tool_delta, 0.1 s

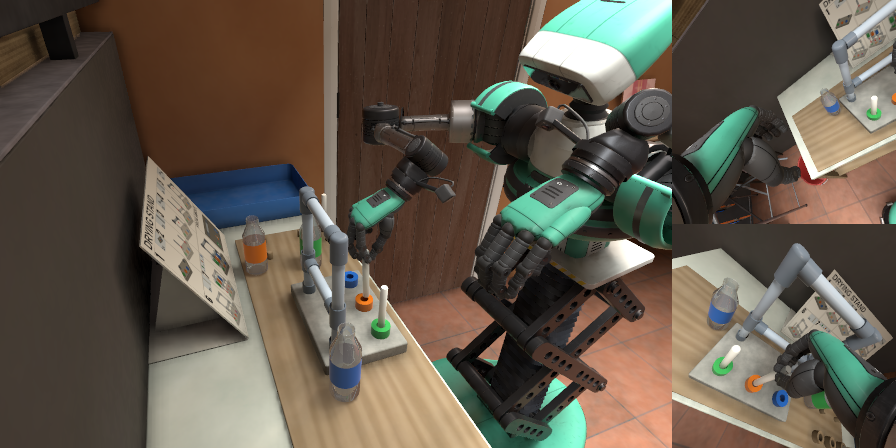R 68 467 669, -5 100 0, -94 -5 -35, 1, tips 14 38 123, 23 50 124, 6 59 126, -10 43 56, -22 42 51. L 229 321 424, 0 100 0, 94 0 34, 60, tips 15 -9 124, 21 -84 126, 4 -84 126, -13 -85 122, -27 -87 109. Camera 639, 0 51 86, 100 -1 0

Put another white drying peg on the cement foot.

R501500506496498500499t499513495i499498499m500487494r500500500l501499501 L500500500t500500500i500500500m500500500r500500500l500500500
